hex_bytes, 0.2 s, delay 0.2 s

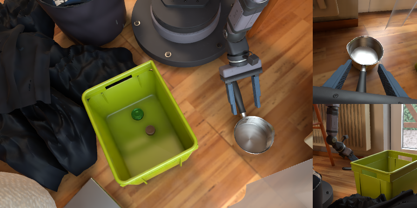R 235 937 353, 20 72 -67, -96 0 -28, 75. Camera 1049, -8 93 37, 100 8 0

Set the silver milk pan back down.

8DD7FE7158008008006A2
